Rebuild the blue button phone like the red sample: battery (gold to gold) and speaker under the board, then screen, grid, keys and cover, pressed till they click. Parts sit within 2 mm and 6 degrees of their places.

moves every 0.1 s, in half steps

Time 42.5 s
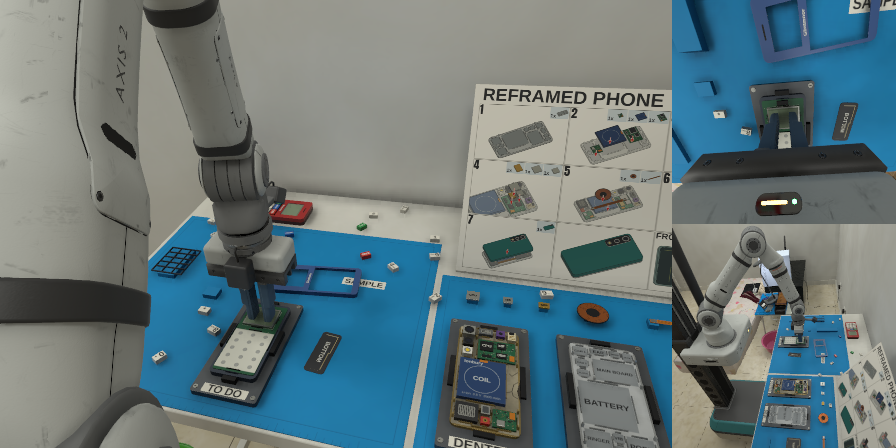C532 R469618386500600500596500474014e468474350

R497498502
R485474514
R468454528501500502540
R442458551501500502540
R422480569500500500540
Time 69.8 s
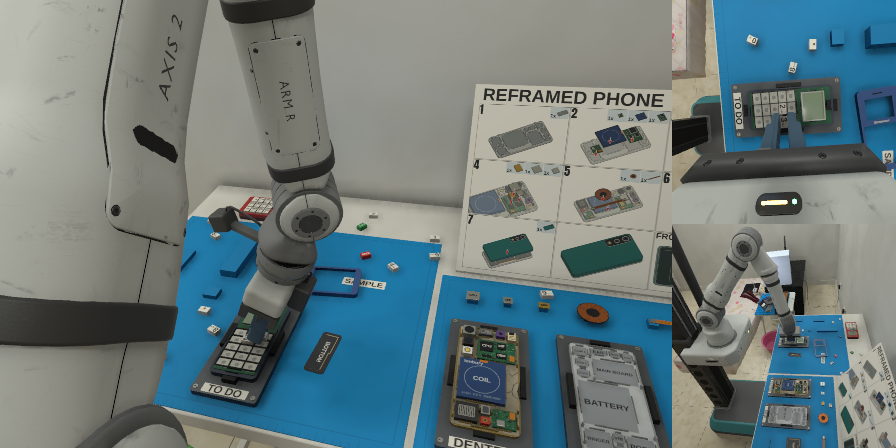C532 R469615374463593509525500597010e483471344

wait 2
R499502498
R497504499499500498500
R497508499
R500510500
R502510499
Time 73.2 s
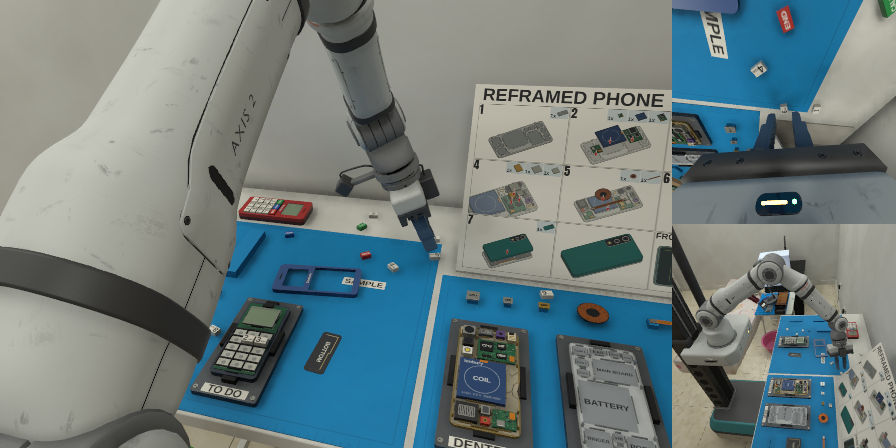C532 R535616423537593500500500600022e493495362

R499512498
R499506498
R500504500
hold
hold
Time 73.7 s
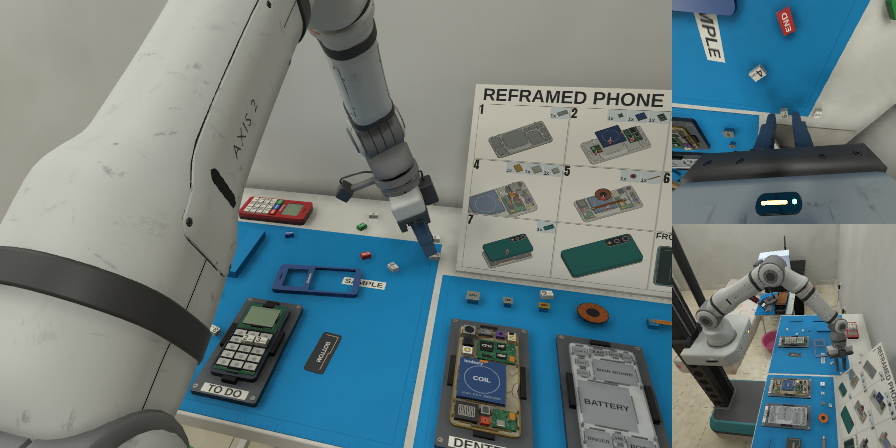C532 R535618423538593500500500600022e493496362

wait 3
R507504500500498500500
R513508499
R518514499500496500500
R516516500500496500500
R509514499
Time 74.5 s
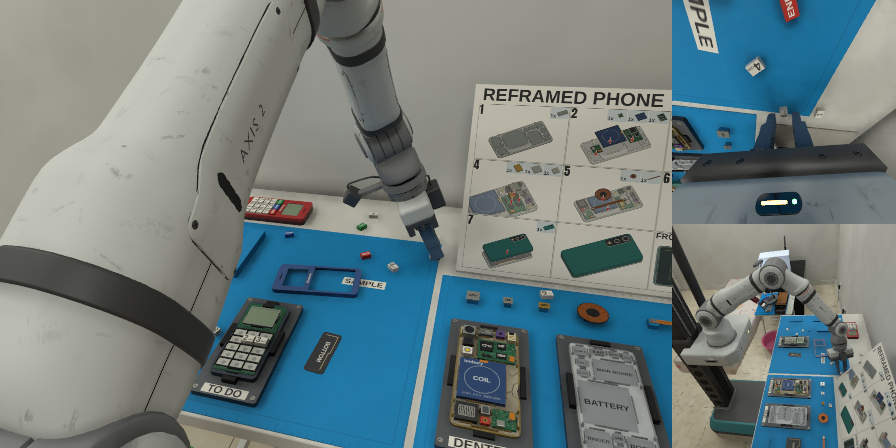C532 R537620423537593501498500600022e495498363

R503508501
R500504500
hold
hold
R499498498500500500486
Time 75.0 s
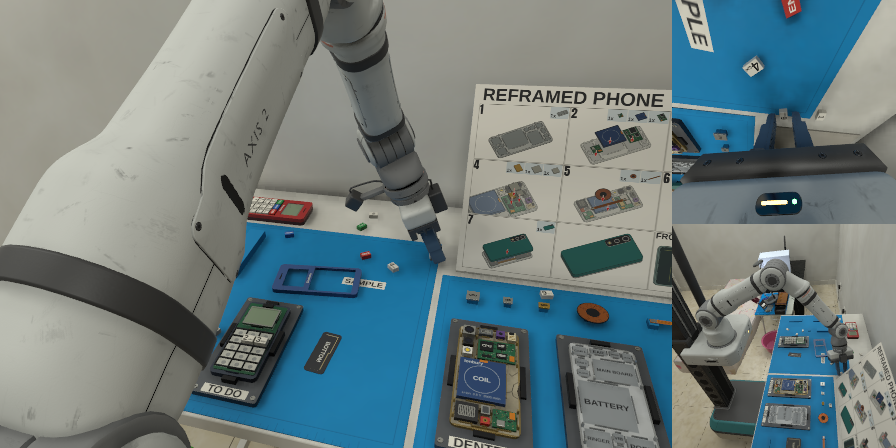C532 R538622423537593501497500600022e495499363

hold
hold
hold
hold
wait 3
R500488500
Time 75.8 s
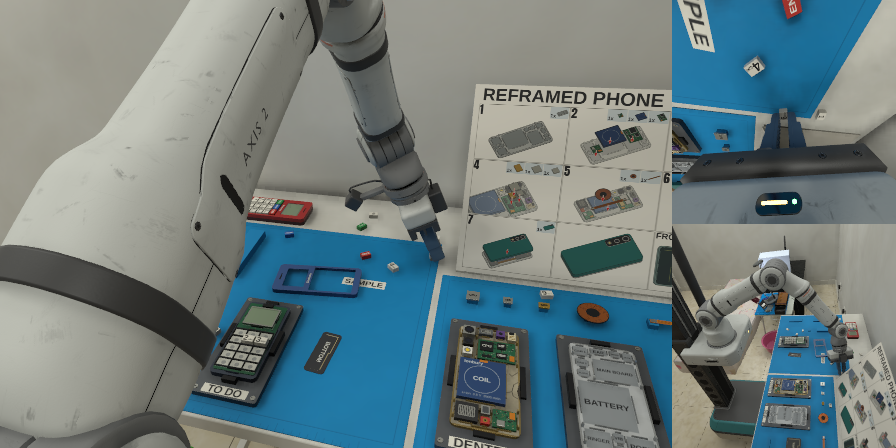C532 R538622423537593501497500600010e495499363

R499472498500502500500
R486452488500514500500
R472444472500532500500
R456456461500558500500
R447478450501580502500
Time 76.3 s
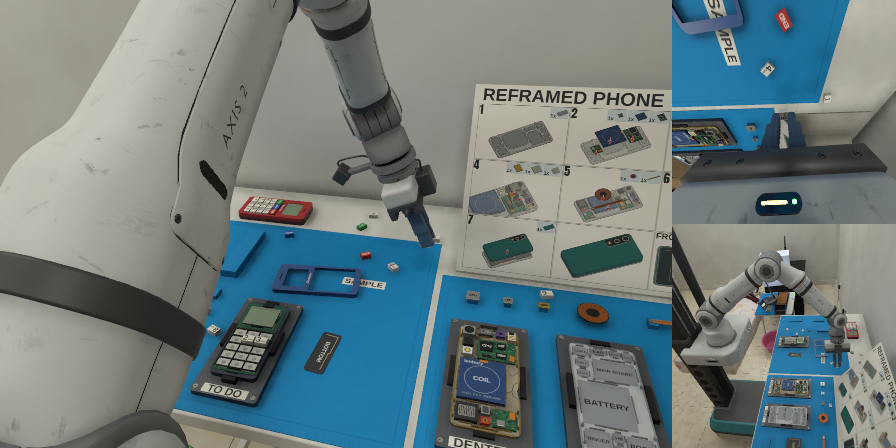C532 R532611417536593490527500596010e492491360

R441496447501590502500
R441500447498592501500
R442500448498592501500
R441500451498592501500
R439500452500592500500
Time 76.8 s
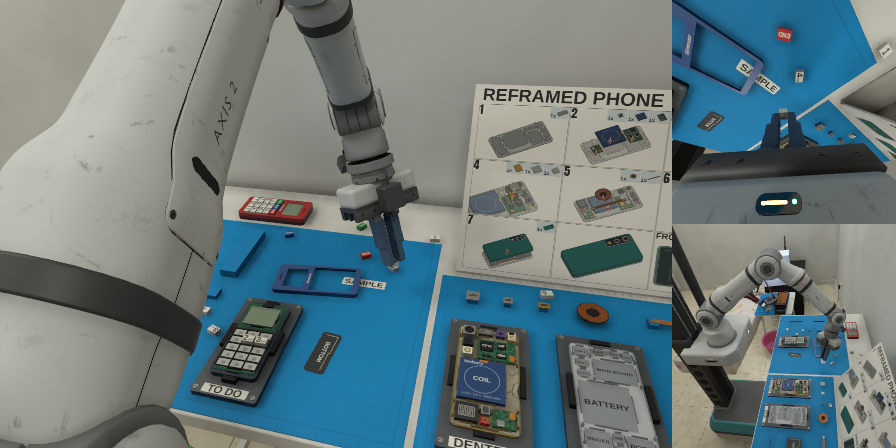C532 R516611404518593467589500546010e488490360

R438500453501592502500
R438500453501592502500
R440500457499592503500
R441500458499592503500
R439500459501592502500
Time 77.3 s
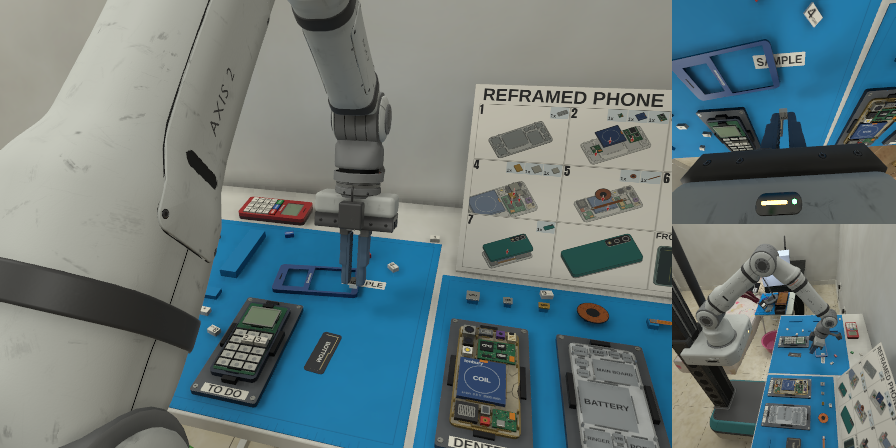C532 R501611393488593465594500467010e490486356

R439500459500592500500
R440498461498590501500
R443498462499590503500
R444500464501592502500
R444500464500592500500
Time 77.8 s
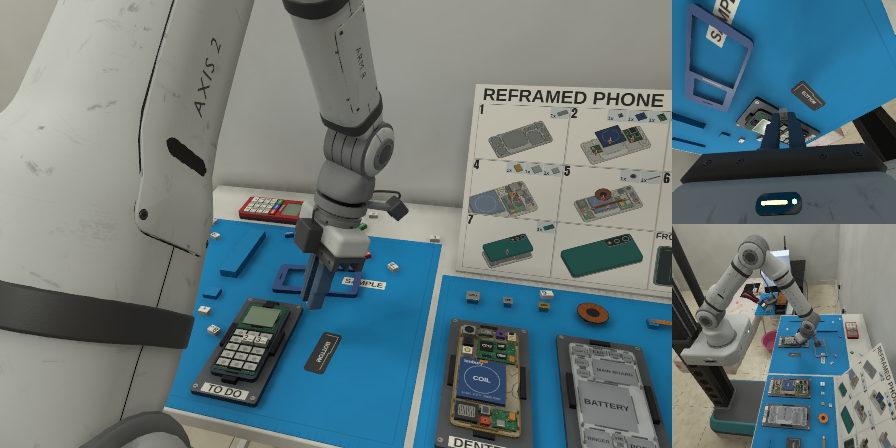C532 R485611383466593485540500408010e490477348

R445500465500590500500
R442500465501584502500
R443500462501576502500
R447502462501554502500
R456506465500532500500
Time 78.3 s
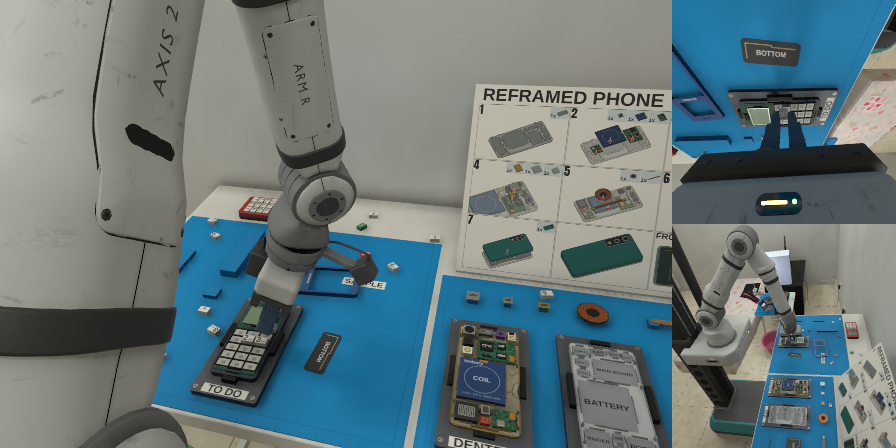C532 R471611373464593508478500402010e484469340

R470512476
R482516485
R491514493
R499510498
R500506500
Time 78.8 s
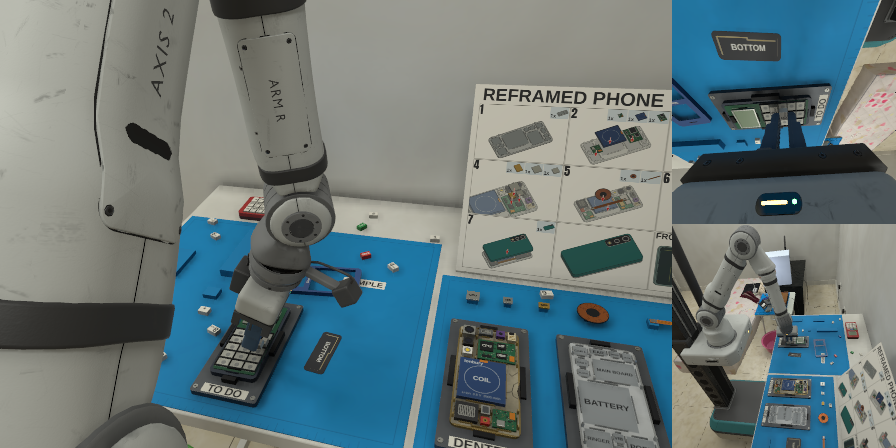C532 R468614371464593509475500403010e482470342

hold
hold
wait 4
R499500503501502502500
R499502503
R500504500
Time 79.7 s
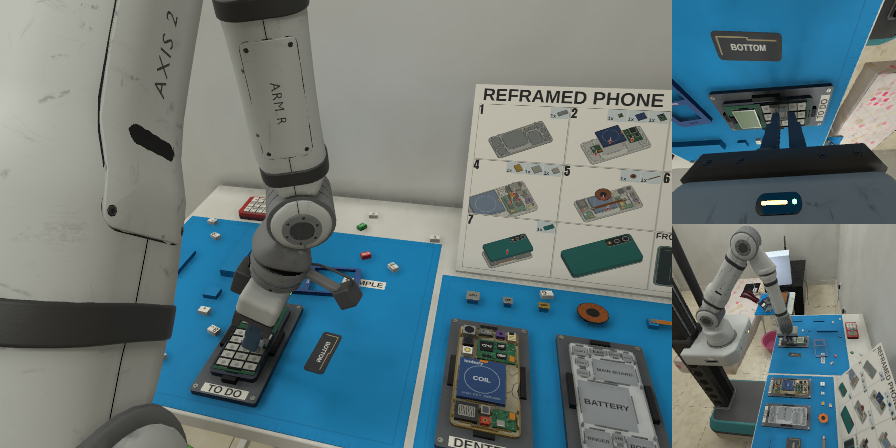C532 R468615371464593510475500403010e483470343

R500506500
R500506500
R500504500
hold
R499500498500500500505
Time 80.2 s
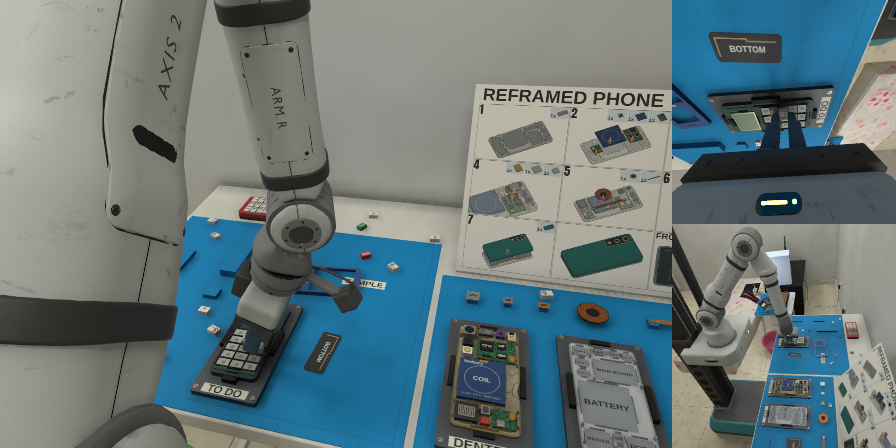C532 R468616371464593510475500403010e483471344

hold
R500500500
hold
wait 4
R501486502
R509474507500500500507
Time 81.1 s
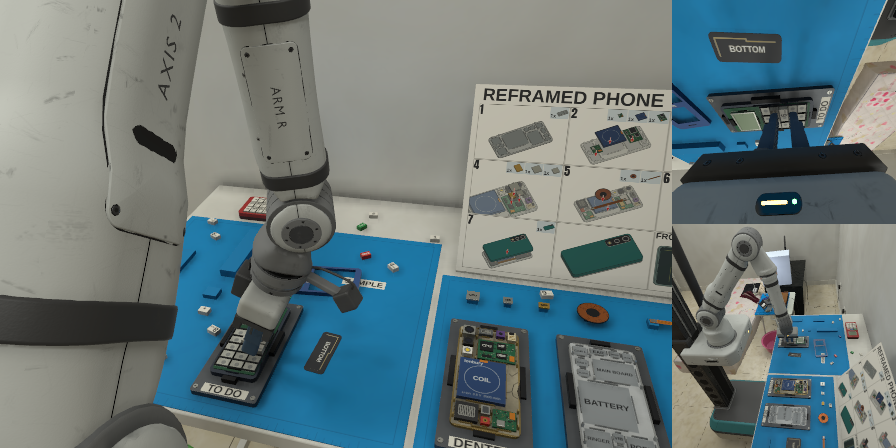C532 R468616371464593509475500403015e483471343

R531472528500500496500
R559478553497500490500
R581490575496498481500
R596498585495496473500
R601502589494496466500
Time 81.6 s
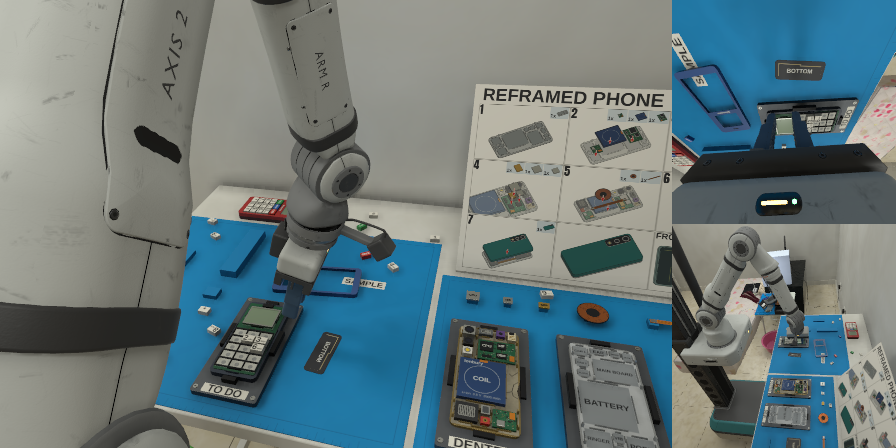C532 R483611385475597507476501403022e486471342

R602502591493496465500
R602500591493496465500
R604500590493496465500
R604500590495496464500
R602500591495496464500
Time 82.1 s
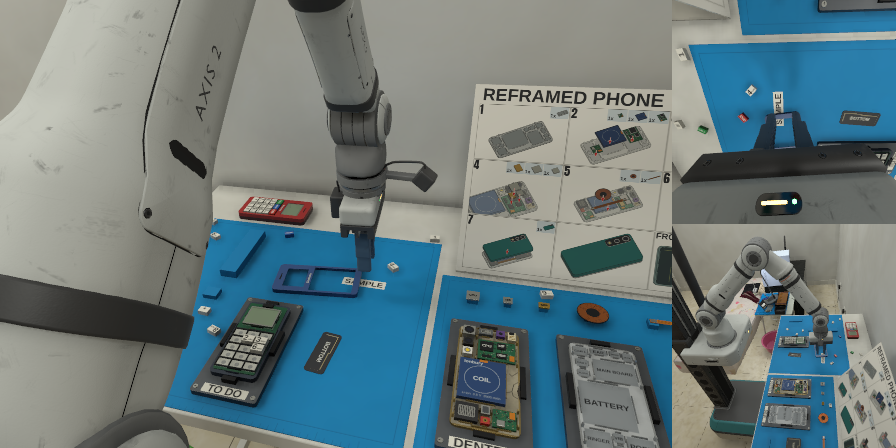C532 R510611408505600500480501402022e489480352

R601500589493496465500
R601500589491496466500
R596500585492496467500
R589502580494496471500
R570514563496498481500
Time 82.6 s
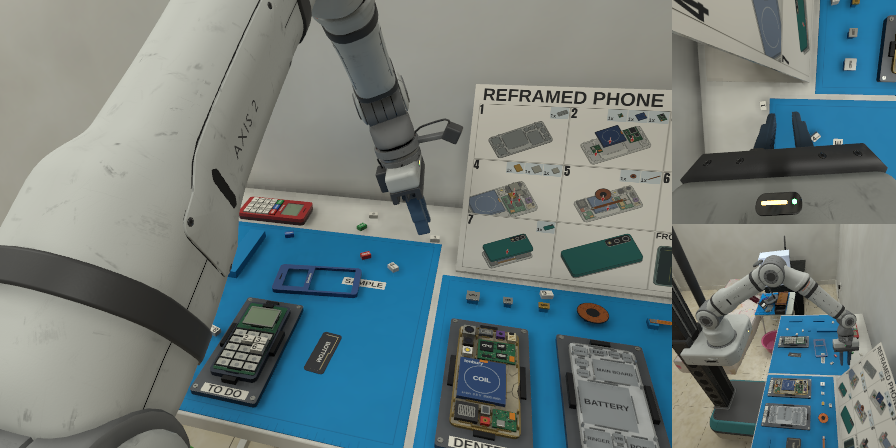C532 R535611430532594495483500401022e493498364

R550528545498498489500
R526534524
R508528509
R498520501
R500514500
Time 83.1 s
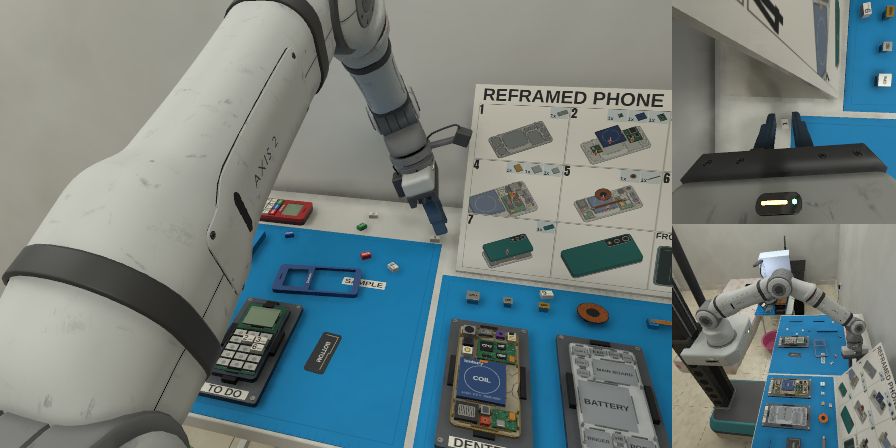C532 R542617437537593494484500401022e496509368

R500508500
R500504500
hold
hold
hold
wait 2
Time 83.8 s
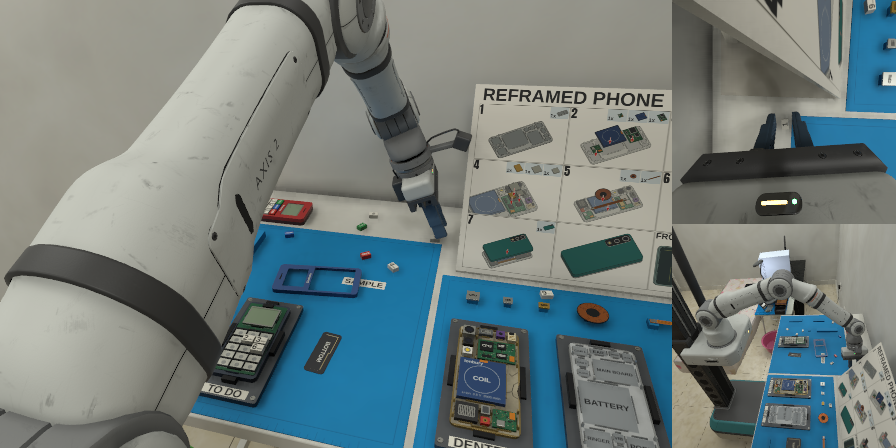C532 R542619437537593494484500401022e496510369

R496504500
R491508501
R491514501
R496516500
R497512499
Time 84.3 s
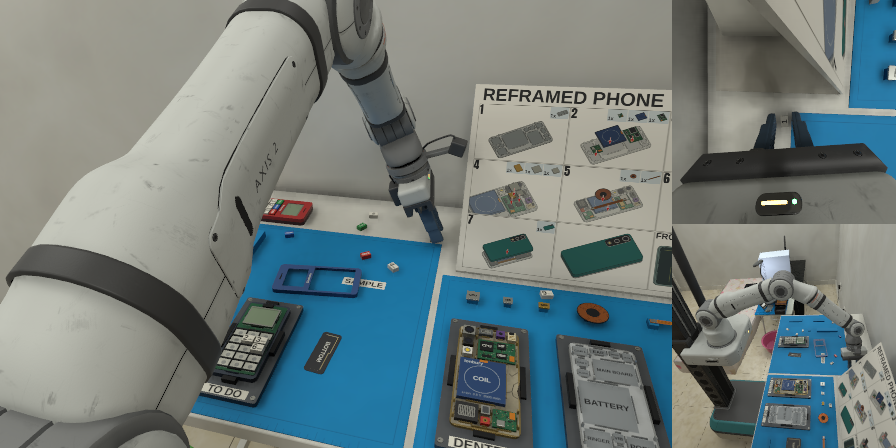C532 R541622437537593494484500401022e496512369

R500506500
R500502500
R502502499500500500486
R500500500
hold
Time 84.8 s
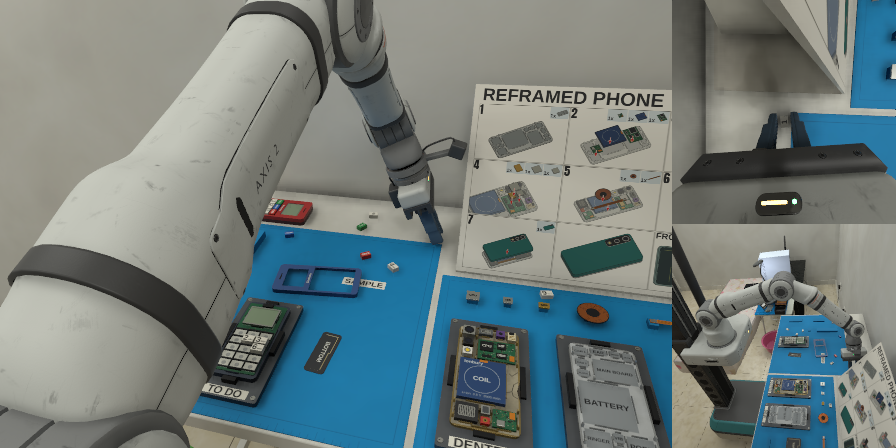C532 R541623437537593494484500401014e496512370

hold
hold
hold
R500498500500500500497
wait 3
R499488498
R498472497
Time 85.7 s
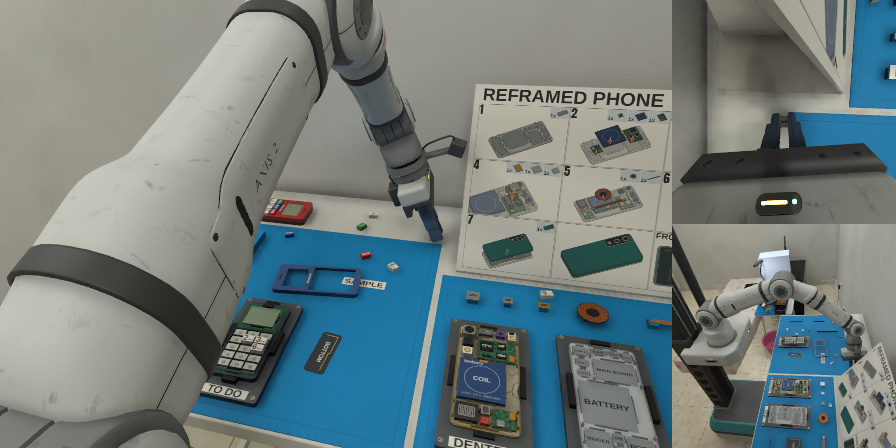C532 R541622437537593494484500401010e496512369

R487450489
R470440476
R440452454500502500500
R415476434
R401492423500504500500
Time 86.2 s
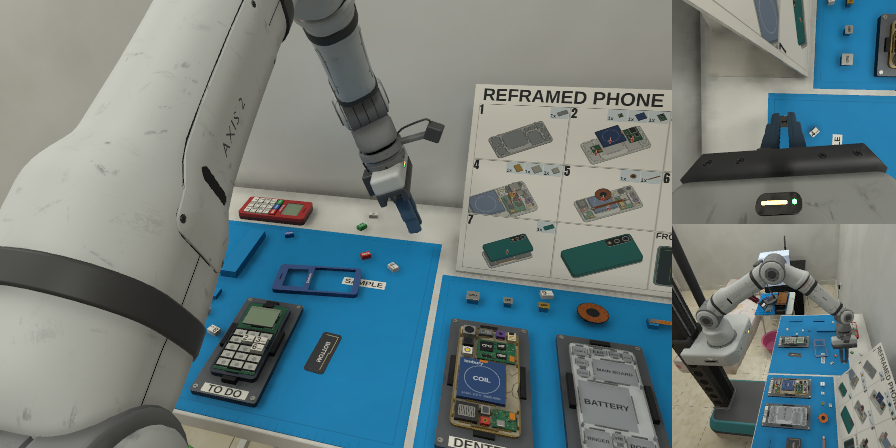C532 R527611427537593494484500401010e489496364

R400498422498504501500
R400500422498506501500
R401500423
R400500425500504500500
R400500422498504501500
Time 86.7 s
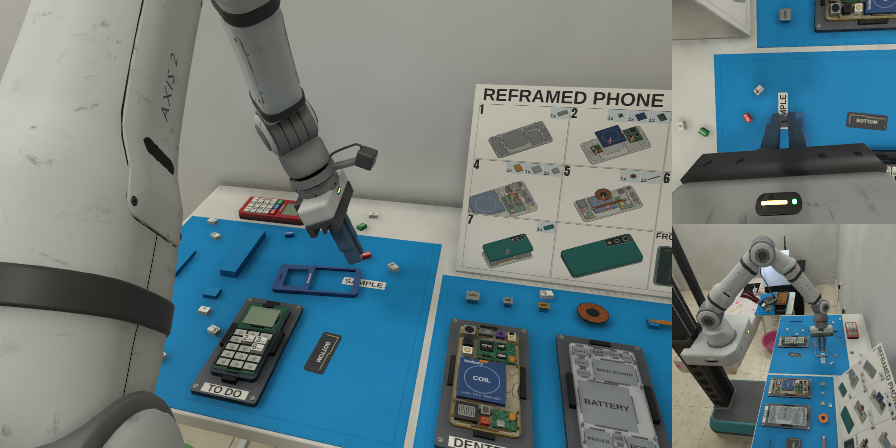C532 R501611407537593493480501402010e475482356

R400502422498506501500
R401500423498506501500
R400500425
R401500423498504501500
R406502428500504500500
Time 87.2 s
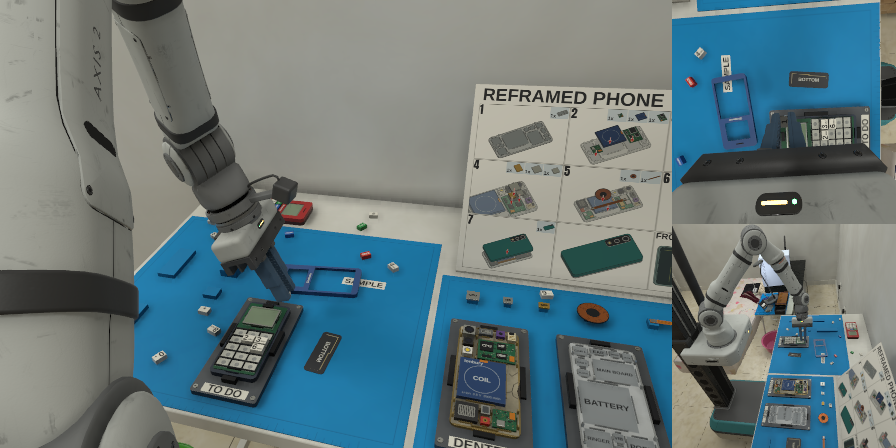C532 R476611387537593491476500403010e461475349

R416502436500504500500
R432506447
R449510461
R467514475
R481516488
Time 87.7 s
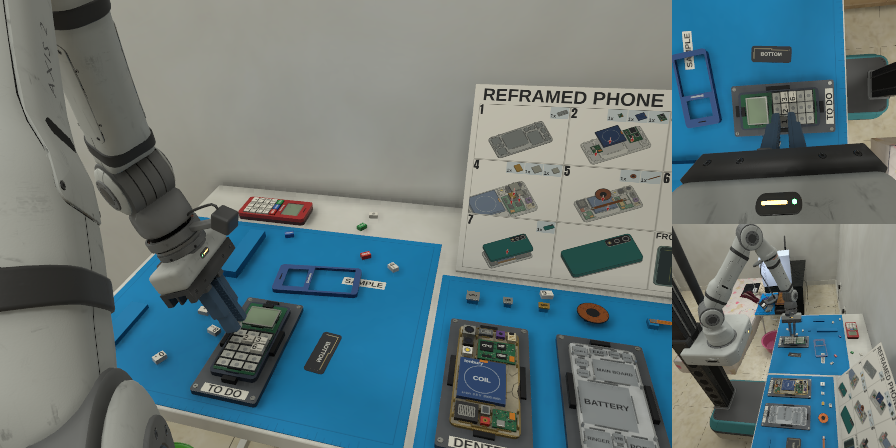C532 R462613376537592491475500403010e450473346

R494514494
R499510498
R500506500
hold
hold
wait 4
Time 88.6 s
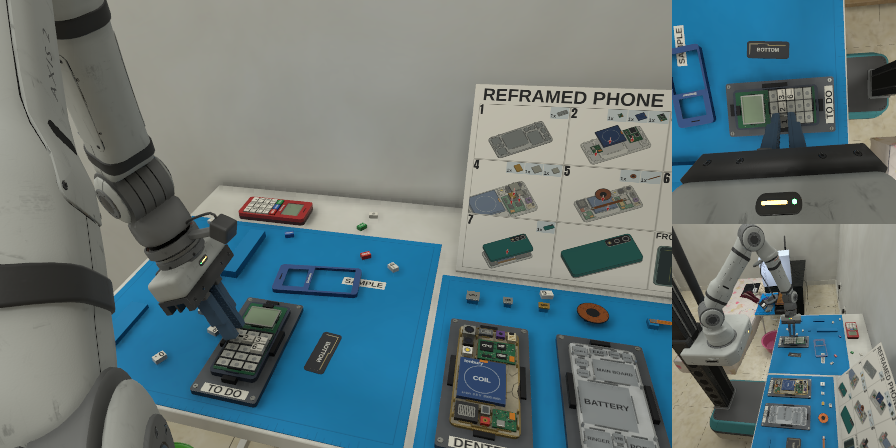C532 R461615376537593490475500403010e449474347

R503502501
R503502501498502501500
R505502501
R503502501
R502506499
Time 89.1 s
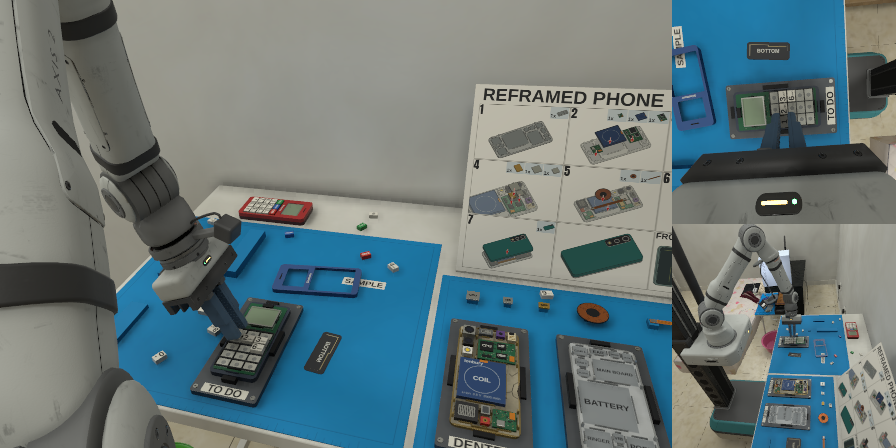C532 R462615376536593489474499403010e450475348

R500510500
R500512500
R500508500
R500504500
R500500500500500500506
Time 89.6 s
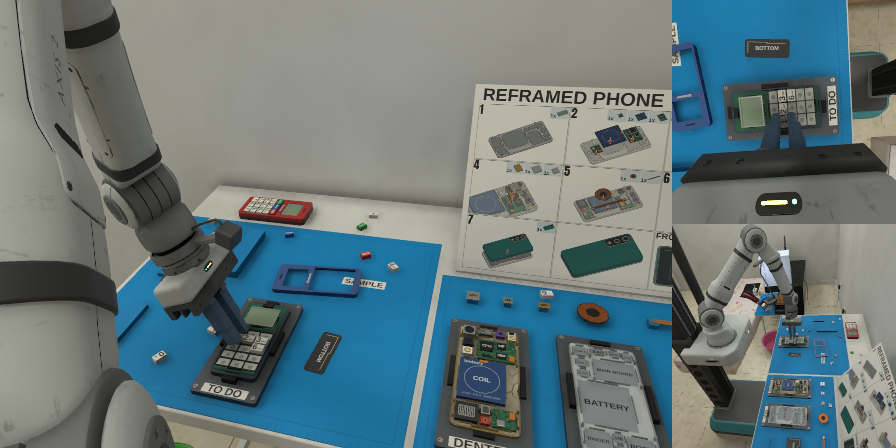C532 R462617376536593489474499403010e449476349

R500500500
hold
hold
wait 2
R500488500
R500476504501500502506
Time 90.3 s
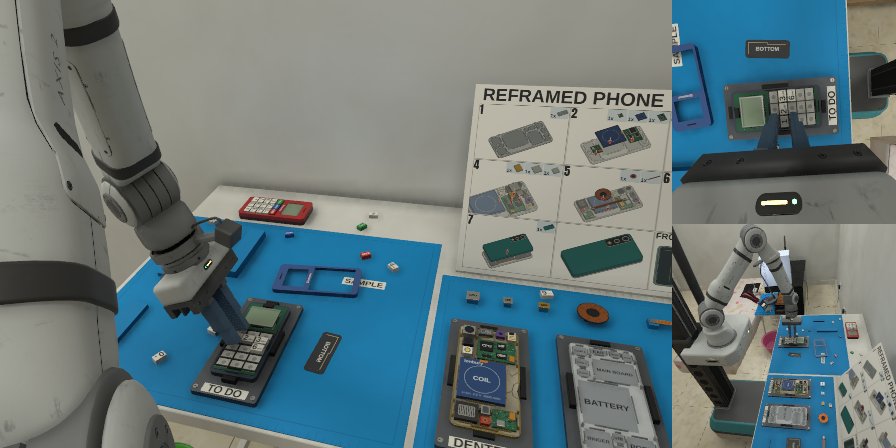C532 R462616376536593489474499403016e449476349

R507466528502498503500
R515468556500494504500
R521480590498488513500
R523492610499482517500
R525498620499478522500
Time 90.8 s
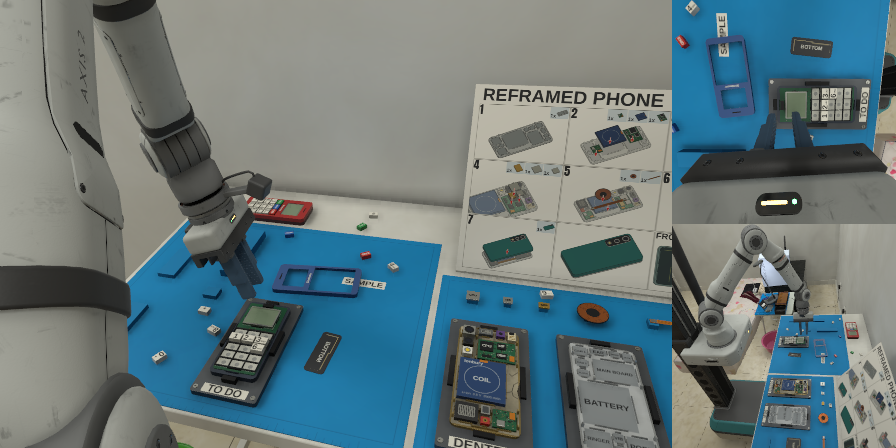C532 R466611393529595491482497402022e456475350

R525502620502476522500
R523502619502476522500
R523500619503476521500
R525500620503476521500
R525500617505478520500
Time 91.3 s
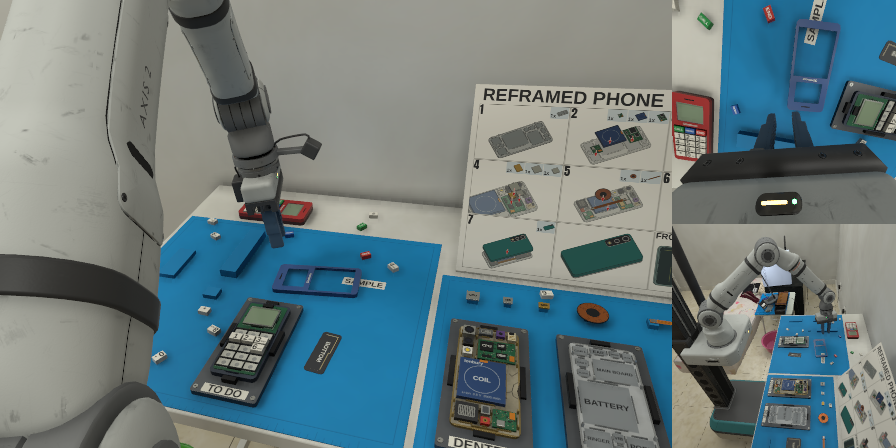C532 R473611427509600497505496400022e466487360

R522504608504480519500
R518508594504482514500
R513518569503488510500
R509526546
R504526523
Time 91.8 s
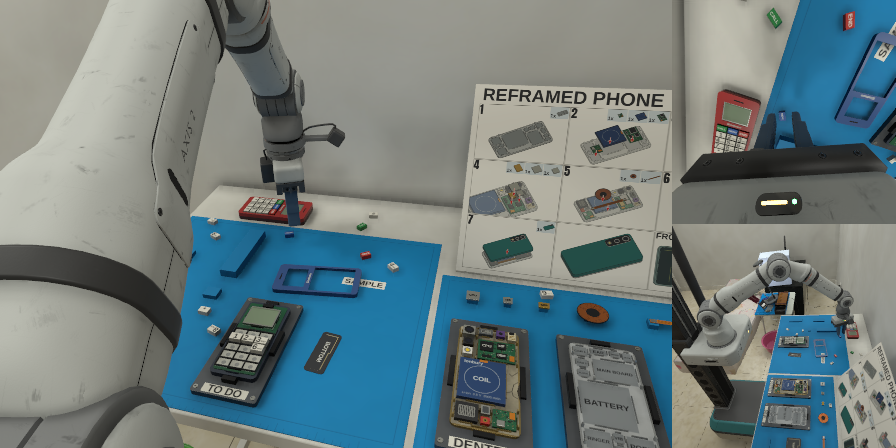C532 R477615445500600499515499401022e472502370

R503522510
R501516502
R500510500
hold
R499504498
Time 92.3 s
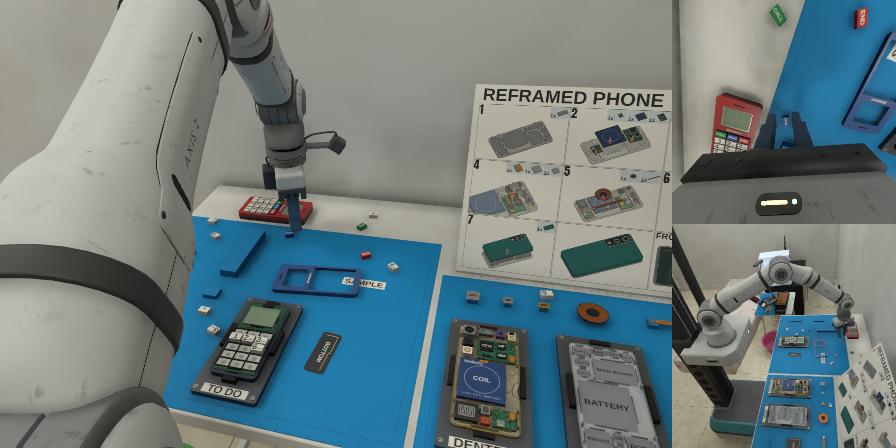C532 R477619446500600500515500401022e472505371

hold
hold
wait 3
R495502499
R486506496
R484512496
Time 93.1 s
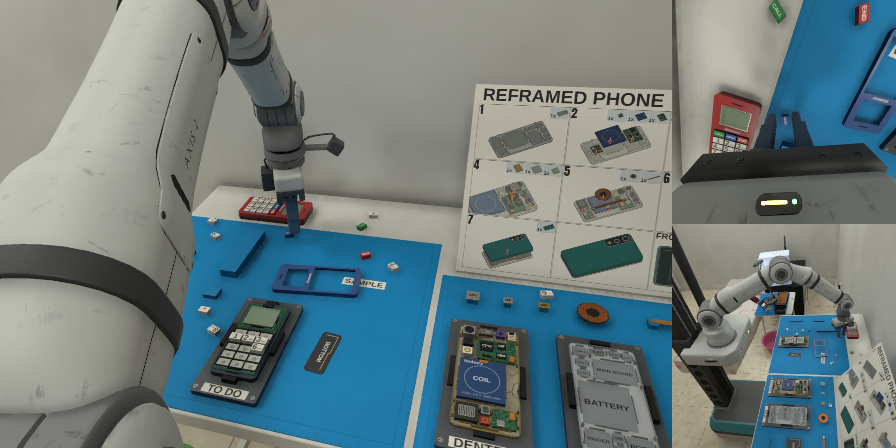C532 R476620446500600500515500401022e471505371

R486516496
R492516498
R496510498501498502500
hold
R500498500500500500500
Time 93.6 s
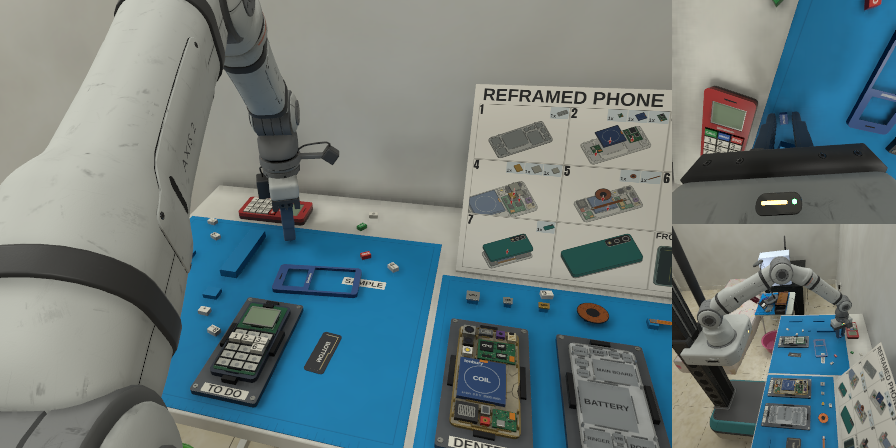C532 R474623445500600500516500401022e471507372

hold
R500500500500500500486
hold
hold
hold
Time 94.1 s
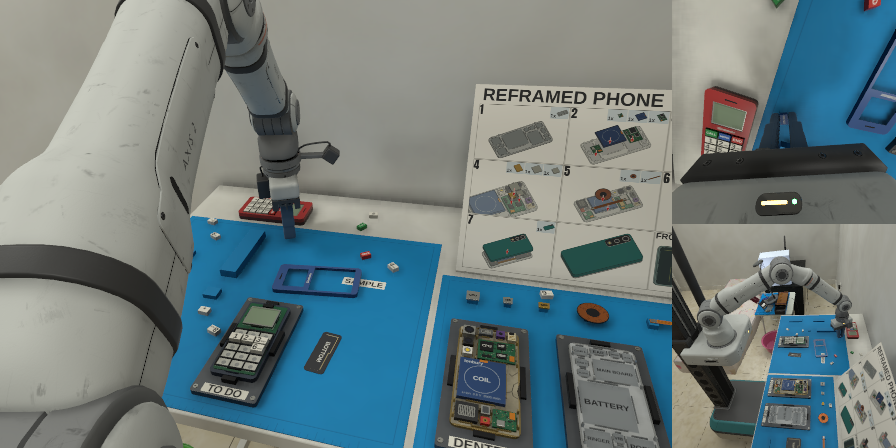C532 R474623446500600500516500401011e471507372

hold
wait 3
R500488500
R499472498500498500500
R498452485500484500500
R496444470500466500500
